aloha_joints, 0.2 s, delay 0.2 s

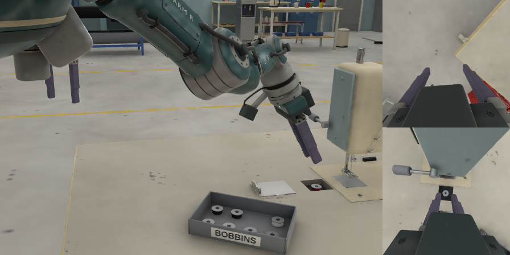R joints 43 19 -24 55 7 -76 55, 492 -323 71, 33 -33 -88, -71 -71 0, 25. L joints 61 47 -62 74 69 -90 23, 397 295 124, 0 0 -100, 0 -100 0, 80. Torso joints 578. Camera -304 -552 383, 80 52 -31, 55 -84 1
[1.057, 0.816, -1.075, 1.298, 1.212, -1.576, 0.395, 1.00, 0.750, 0.323, -0.417, 0.967, 0.115, -1.320, 0.962, 0.31, 0.578]

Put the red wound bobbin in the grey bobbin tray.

[1.073, 0.823, -1.077, 1.309, 1.222, -1.591, 0.399, 1.00, 0.752, 0.330, -0.414, 0.995, 0.120, -1.346, 0.959, 0.31, 0.538]
